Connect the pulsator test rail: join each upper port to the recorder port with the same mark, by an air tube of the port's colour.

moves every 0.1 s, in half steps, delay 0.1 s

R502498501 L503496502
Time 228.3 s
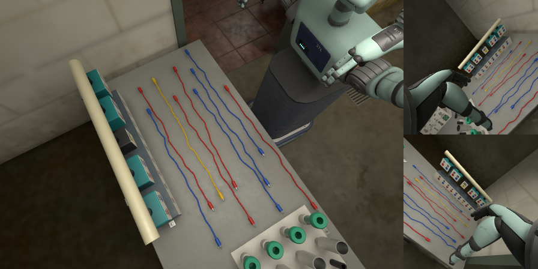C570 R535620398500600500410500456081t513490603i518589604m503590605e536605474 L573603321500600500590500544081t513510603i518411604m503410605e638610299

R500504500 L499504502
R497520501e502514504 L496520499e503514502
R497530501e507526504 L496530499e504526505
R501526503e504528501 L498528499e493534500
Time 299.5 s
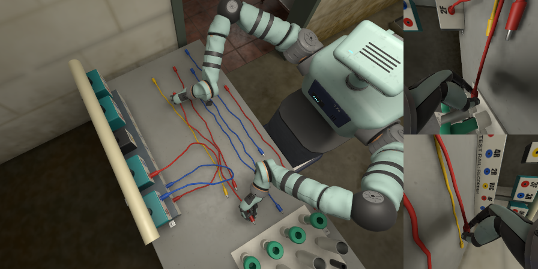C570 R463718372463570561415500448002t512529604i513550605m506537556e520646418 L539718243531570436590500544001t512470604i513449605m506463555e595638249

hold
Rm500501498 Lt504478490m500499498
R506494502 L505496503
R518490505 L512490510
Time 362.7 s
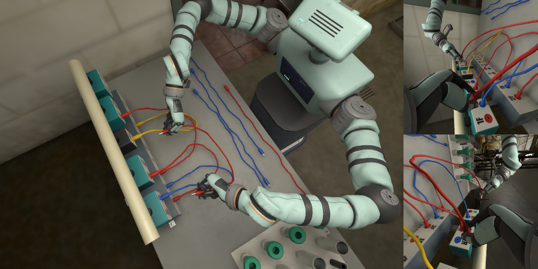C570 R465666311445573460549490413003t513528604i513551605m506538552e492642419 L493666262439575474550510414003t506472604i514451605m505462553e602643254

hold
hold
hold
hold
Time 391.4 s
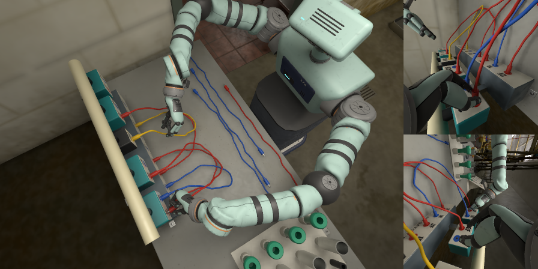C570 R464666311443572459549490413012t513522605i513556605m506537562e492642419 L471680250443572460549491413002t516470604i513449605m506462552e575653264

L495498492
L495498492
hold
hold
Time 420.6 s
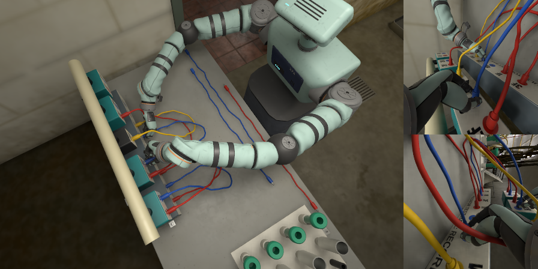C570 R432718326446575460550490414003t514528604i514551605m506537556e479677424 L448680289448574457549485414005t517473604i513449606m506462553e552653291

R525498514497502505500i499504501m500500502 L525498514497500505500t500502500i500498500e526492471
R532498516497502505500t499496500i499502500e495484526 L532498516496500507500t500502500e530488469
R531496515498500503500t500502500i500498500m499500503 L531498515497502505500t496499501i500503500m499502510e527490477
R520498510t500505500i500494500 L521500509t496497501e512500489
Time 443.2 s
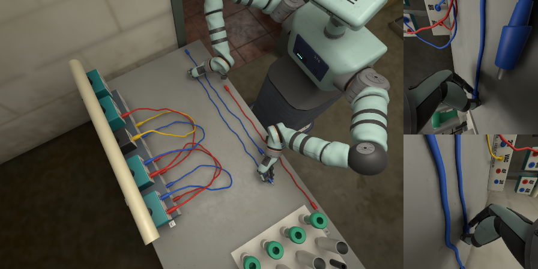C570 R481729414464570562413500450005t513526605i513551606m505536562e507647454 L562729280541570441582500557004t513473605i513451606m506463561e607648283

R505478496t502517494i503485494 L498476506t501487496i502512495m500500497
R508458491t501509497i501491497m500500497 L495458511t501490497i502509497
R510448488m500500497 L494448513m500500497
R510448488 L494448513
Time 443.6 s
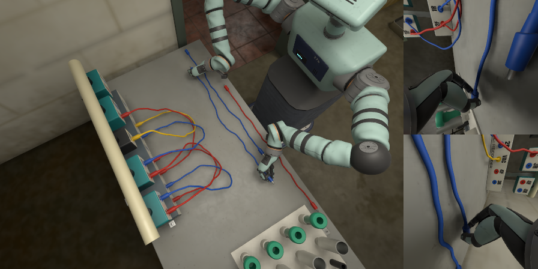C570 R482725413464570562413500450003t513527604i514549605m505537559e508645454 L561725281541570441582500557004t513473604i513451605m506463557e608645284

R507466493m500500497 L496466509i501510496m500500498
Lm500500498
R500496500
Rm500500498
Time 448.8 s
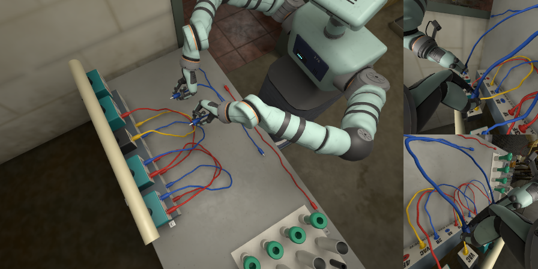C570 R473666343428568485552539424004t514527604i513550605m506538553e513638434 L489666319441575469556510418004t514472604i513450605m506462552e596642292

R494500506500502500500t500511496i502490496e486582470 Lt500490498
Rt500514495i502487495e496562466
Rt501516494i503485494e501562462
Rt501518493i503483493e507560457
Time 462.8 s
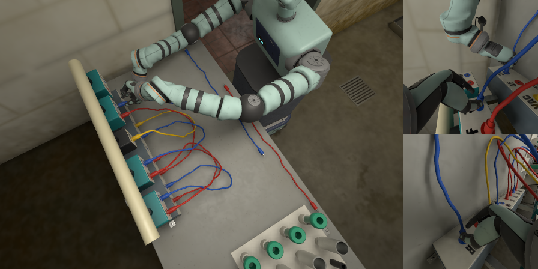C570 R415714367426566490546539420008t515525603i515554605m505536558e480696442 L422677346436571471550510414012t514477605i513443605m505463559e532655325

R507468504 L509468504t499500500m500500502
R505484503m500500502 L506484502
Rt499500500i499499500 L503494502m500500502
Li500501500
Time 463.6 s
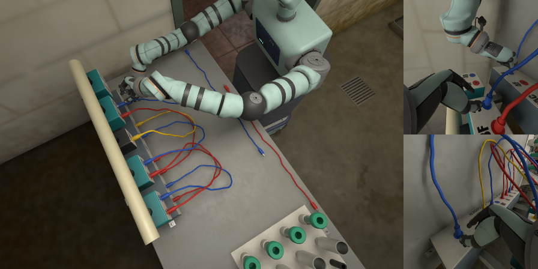C570 R415710367426566490546539420010t513523604i513556606m506536562e479694442 L423673346436571471550510414011t513477604i513444605m505463562e533652326

R500524500 L503526502t500490497i501510497m500500498e497514501
R500522500 L503526502t499504501i499497501m500500501e497512501
R501522503 L503526502i499497501
R502518504t500504500i501494500 L505520503t499500502i499499502
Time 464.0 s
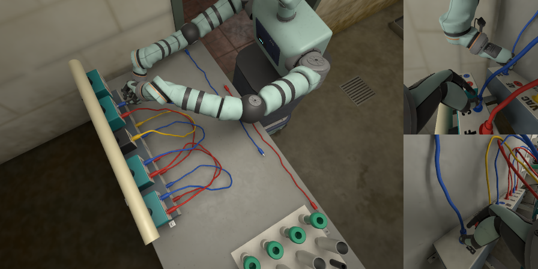C570 R414716367426566490546539420010t513524604i513555606m506536562e480696442 L423679346436571471550510414003t513472603i513449604m505464562e533654325

R503506502 L505506503
Rt500504500i500495500 Lt500496500i500505500
R503496502497500501500t500501500i500497499 Lt501493498i501506498m500500499
R502496501t500508498i501491497m500500499 L502496501t500499500i500502500m500500499
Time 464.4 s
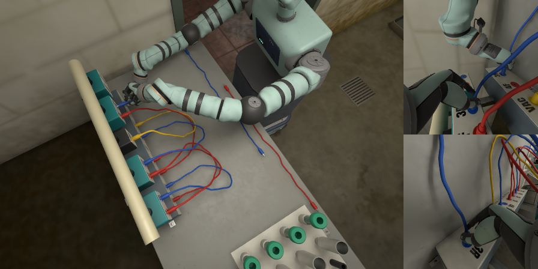C570 R414718367426566489546539420003t513528604i513550606m506536562e480698442 L423681346436571471550510414002t512471605i513450605m505463563e533655324

R498496499500500500500t500501500i500499500m499500500 L498496499m499500500
R497496498t500508498i501492498m500500499 L497496498t500501500m500500501
R497498498t501516494i503484493m500500497 L497494498
R496498499t502521491i504479490 L496494495
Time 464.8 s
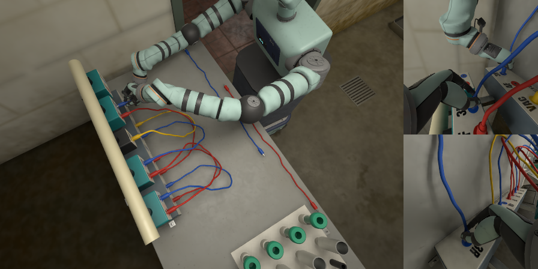C570 R414719367426566489546539420000t514530604i514546605m505536561e480697441 L422681345436572471549510414001t513471605i513451606m505463563e532656325

R493498500t501518493i503483492 L493498493
R489500498t501521491i504480490m500500497 L489500491t500492498i501508498m500500499
R486500496t501521491 L488502492t498492498m500500498
R484500495i503479489m500500497 L488504492t496491498m500500497
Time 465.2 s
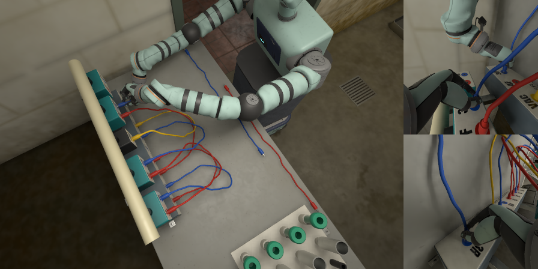C570 R413718367426566489546539420000t515531604i515546605m505537557e480695440 L421680345436571471549510414002t517471605i513450606m505463562e530657328

R482504495t501521491m500500497 L486506488t495491497i502510496m500500497
Lt494489497i502511496m500500497
R487502498m500500498 L489506491t495488496i502512495
hold
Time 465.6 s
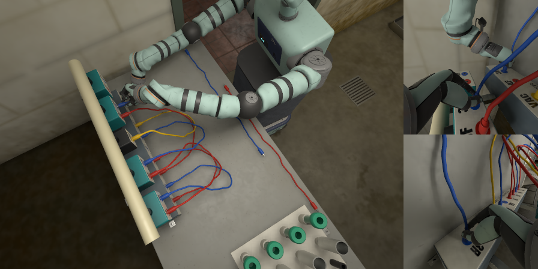C570 R412719366426566489546539420000t514532603i515546605m505537555e480693439 L421680344436571472549510414002t519471605i513450606m505463559e530658329

L489506491t495486496i502514495m500500498
Rm500501499 Lt495486495i503515494
R485502497 L488506490t495484495i503516494m500500498
R482502495 L484506487t495484494i503517493
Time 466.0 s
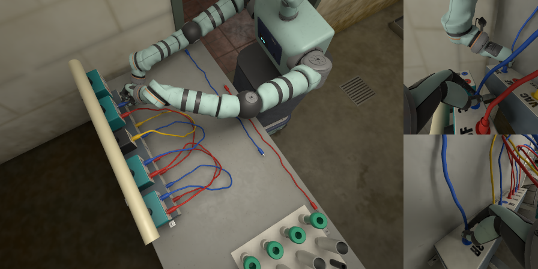C570 R412719366426566489546538420000t514532603i515546605m505537554e480693439 L421680344436571472549510414001t520470604i514450606m505463557e529658329

R480502494 L484506487t494483493i502519492m500500498
R480504494 L485508490
R486502496t501518492i503481490 L489508495t496490497i500512496m500500499
R502496501t500509497i501491496m500499503 L502504504t499499500i501501500m500500501
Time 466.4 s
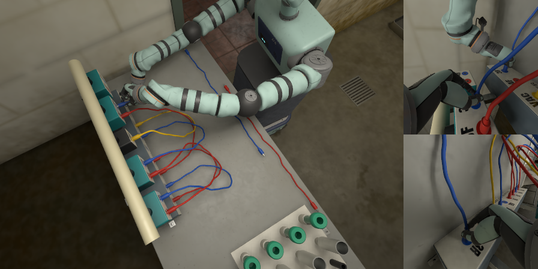C570 R412719366426566489547539420000t515532603i515545605m505538553e480693438 L420680344436571472549510414000t522470604i514451605m505463555e529659330

R511494505t499496500i499505500m500498505 L512500508t500501500i501499500
R513494506t498491501i498510501m500499508 L512498508t500502500i501498500
R513492506t499490501i498511501 L513492506t500502500i501498500
R513486506t499492501 L514486507t500503500i501497500
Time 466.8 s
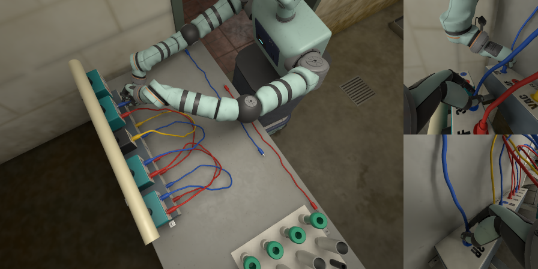C570 R413719366426566489546539420004t513527604i514552605m505536560e480697441 L421681345436572471550510414003t522472604i515449606m505463556e531657326

R510480507t500497500i500503500 L513480509t497505500i500495500m500500502
R508470505m500500501 L511470505t494505500i498496499m500500504
R507462504t500501500 L508464503t493504500m500500505
R507462504 L507464504t494502500i498499500
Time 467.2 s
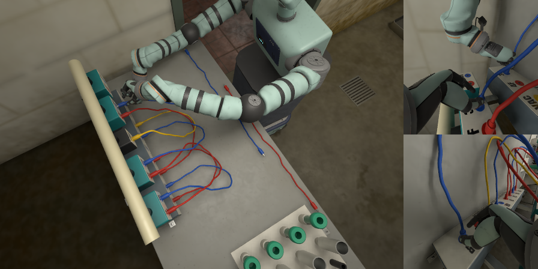C570 R415714367426566489546539420012t513522604i513556605m505536562e480697442 L423676346436571471550510414010t518476604i515444605m505463559e533654325

R507470504 L507470504
R505482503 L505482503t498500500m500500501
Lm500500501
Lt499500500
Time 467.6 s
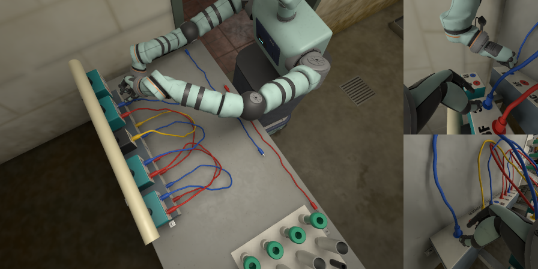C570 R415709368426566489546539420011t513522604i513556605m505536562e479695442 L423672346436571471549510414012t514477604i513443606m505463562e533652326

R502498501
hold
hold
L504510501t500498500i500503499e499508502
L504524501502500501500t501490498i501511497m500500499e498510499
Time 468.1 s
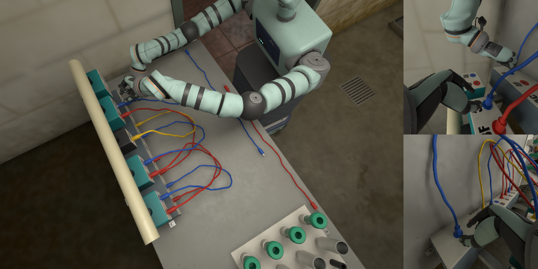C570 R415709368426566489546539420011t513523604i513556605m505536562e479694442 L423672346436571471550510414012t513478604i513443606m506463562e533652326

L503528502t500496499i500505499m499500500e496518499
L503528502t499501501i499498501
L503530502t499505501m500500501
L503526502t499501501i499499501
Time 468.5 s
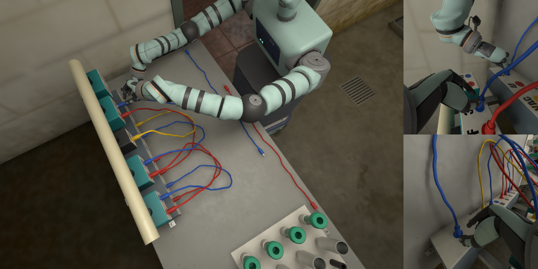C570 R415709368426566489546539420011t513523604i513556605m505536562e479694442 L423678346436571472550511414004t513473604i513449604m505463562e533654325

L504514501t500499500i500501500
L506500502t501492498i501508498m500500499
Lt500498500i500503500m499500500
L503496502t501495499i501505499m500500499
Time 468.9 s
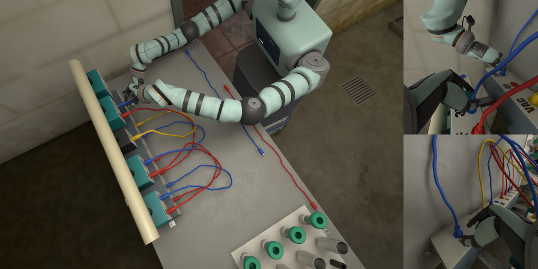C570 R415709368426566489546539420011t513523604i513556605m505536562e479694442 L423682346436571472549511414002t513472604i513450605m505463562e533656324

L500496500t501489496i502511496m500500498
L497496498t500501500i500499500m500500501
L497492498t500495498i501506498m500500499
L495490497t500487496i502513495m500500498
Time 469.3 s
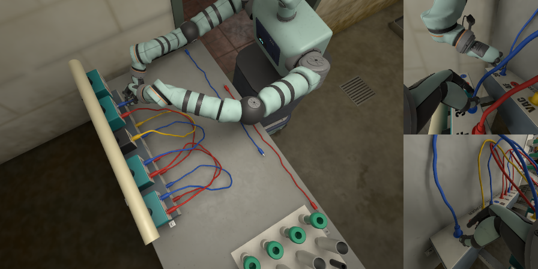C570 R415709368426566489546539420011t513523604i513556605m505536562e479694442 L423682346436571472549510414000t514470603i514452604m505463562e532656325

L494492494t501480492i503520491
L494496491t501480492m500500497
L490498489t501480491i503518491m500500497
L488498490
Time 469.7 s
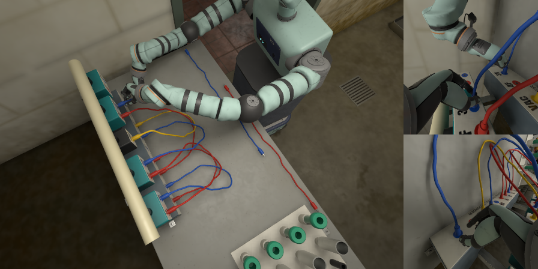C570 R416709368426566489546539420011t513523604i513556605m505536562e479694442 L422681345436572472549511414000t515468603i516456604m505463559e532657326

L485500486i502518491m500500497
L486502481
hold
Lt499480491m500500498
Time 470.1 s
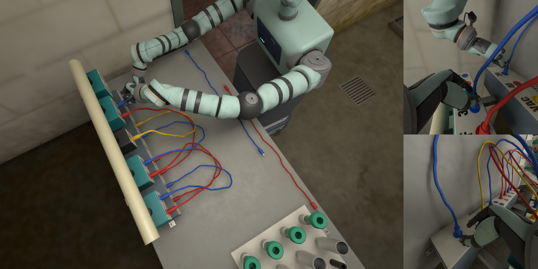C570 R416709368425566489546538420011t513523604i513556605m505536562e479694442 L421681346436572473548510413000t516468603i515457603m505463556e530658328

hold
L488500478
Lm500499498
hold
L488502475
hold
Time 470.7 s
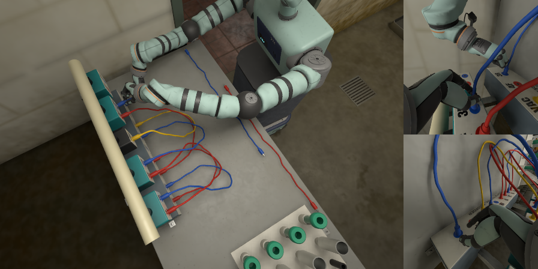C570 R416709368426566489546538420011t513523604i513556605m505536562e479694442 L421681346436572473548511413000t517468603i515458603m505462553e530658328

L489506473
L489510473
hold
hold
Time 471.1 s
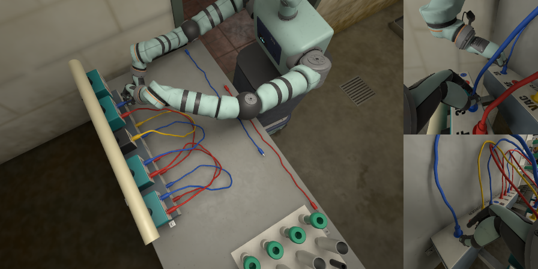C570 R415709368426566489546538420011t513523604i513556605m505536562e479694442 L420682344436572473549510413000t516466603i515458603m505462552e530659328

hold
hold
hold
L493496481
L492496480
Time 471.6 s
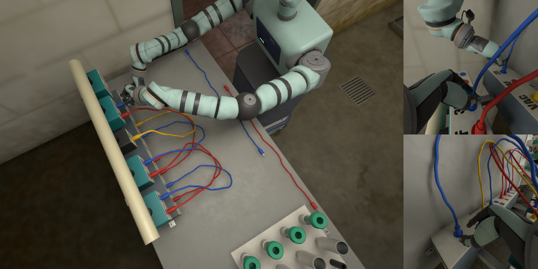C570 R415709368426566489546538420011t513523604i513556605m505536562e479694442 L420682345436572473549510413000t516466603i515459602m505462552e530659328

L489496481
L491496485t499482492
L503490492t498488495i501507497m500500502
L513486502t497501500i499495502m500501506
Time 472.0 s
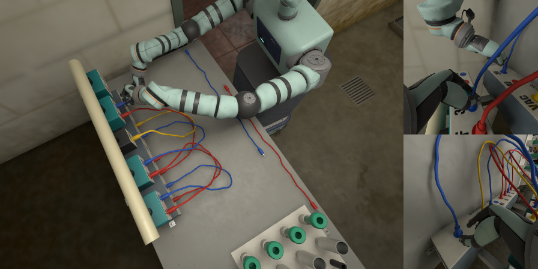C570 R416709368426566489546538420011t513523604i513556605m505536562e479694442 L420682345436572473549510413000t516467603i515459602m505462552e529659329

L516486505t497510502i498486503m500500506
L517486507t497512502i498485503m500501507
L514486507t497511501i498485502
L510488507t499505500i499493500m500501503
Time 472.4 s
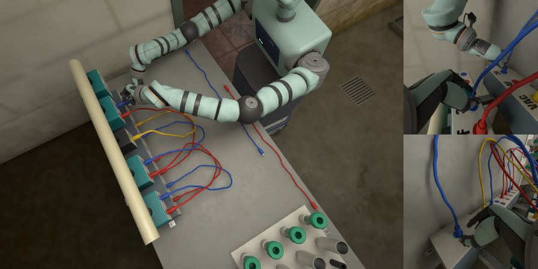C570 R415710367426566489546539420011t513523604i513556605m505536562e479694442 L421681345436572472550511414005t514473604i513448605m505463559e532657325

L508478505i500499500m500500502
L507464504e499482509
L508458503
L509464504
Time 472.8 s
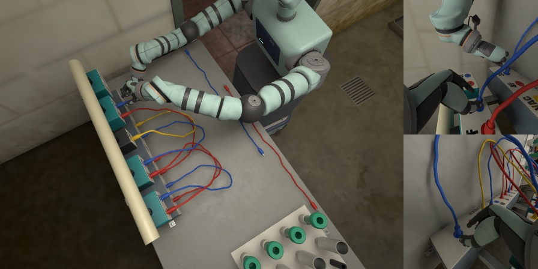C570 R415710368426566489546539420011t513523604i513556605m505536562e479694442 L423676346436571472549510414012t513478604i513443605m505464562e533654325

L507478504i500501500
hold
L503496502
hold
